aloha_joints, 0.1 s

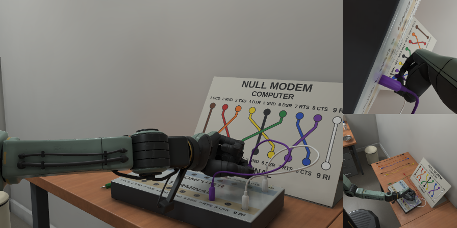R joints 86 11 78 67 -27 -149, 196 -693 87, -15 -96 -25, 99 -17 3, 0, tips 22 44 128, 25 67 130, 8 54 75, -13 51 68. Torso joints 695. Base. Camera -465 -399 326, 97 -17 -17, -17 -99 0
[1.508, 0.200, 1.369, 1.165, -0.469, -2.593, 0.00, 0.022, 0.044, 0.128, 0.025, 0.067, 0.130, 0.008, 0.054, 0.075, -0.013, 0.051, 0.068, 0.695, 0.000, 0.000, 0.000]

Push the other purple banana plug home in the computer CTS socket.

[1.505, 0.203, 1.323, 1.281, -0.438, -2.728, 0.00, 0.025, 0.058, 0.120, 0.028, 0.053, 0.122, 0.008, 0.054, 0.075, -0.013, 0.051, 0.068, 0.695, 0.000, 0.000, 0.000]
